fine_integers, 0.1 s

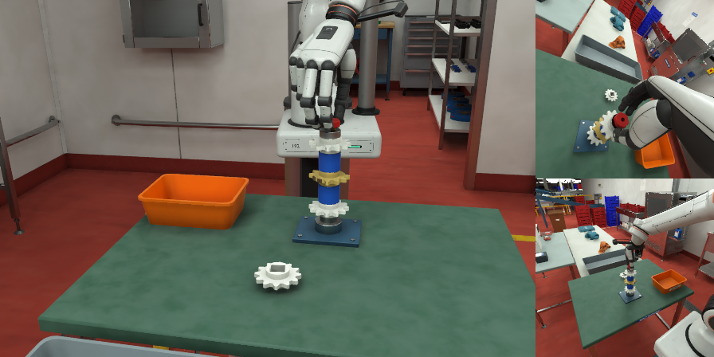R 557 43 261, 0 1 -100, 88 -48 0, 44, tips 22 34 176, 34 99 178, 8 100 178, -14 58 94, -30 56 84. Base. Camera 1603 39 517, -93 -11 -35, -11 99 -2
55713,4269,26052,-26936,-16027,-108,4366,2154,3418,17639,3405,9872,17769,841,9958,17767,-1387,5751,9397,-2991,5572,8413,0,0,0

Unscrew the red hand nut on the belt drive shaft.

55749,4294,26008,-29385,-11135,-28,4409,2137,3411,17639,3408,9915,17732,840,9962,17763,-1389,5752,9395,-3022,5588,8368,-19,-4,0
